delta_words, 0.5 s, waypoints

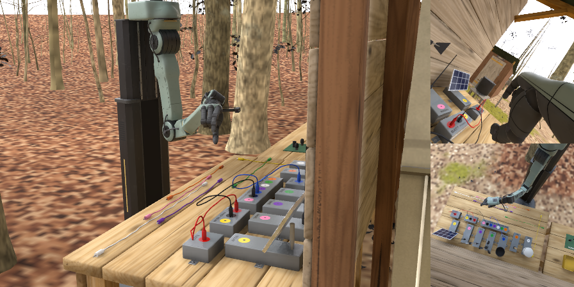R -7 351 1659, -4 76 -65, -8 -65 -75, 44, tips 18 13 146, 19 100 146, 8 53 89, -13 48 80. Base. Camera 625, 0 23 97, 100 2 0

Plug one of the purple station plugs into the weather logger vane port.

R left 89 down 62 near 54 tipnear 1 cw 28 tipright 19 close 2t502502496i500496494m500500500r500500500 B500500500
